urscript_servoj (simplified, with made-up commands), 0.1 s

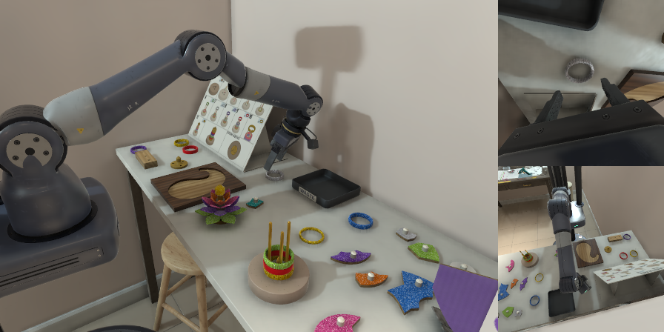R joints 0 74 36 21 84 55, 662 75 853, -21 36 -91, -87 -50 1, 76. Torso joints 512. Base. Camera 127 -690 1286, 45 78 -44, 86 -50 0
servoj([0.0071, 1.2877, 0.6239, 0.3640, 1.4663, 0.9593])
rq_move(78)
set_torso([0.512])
set_base([0.000, 0.000, 0.0000])

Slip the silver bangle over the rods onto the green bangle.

servoj([0.0120, 1.3049, 0.6196, 0.3633, 1.4560, 0.9504])
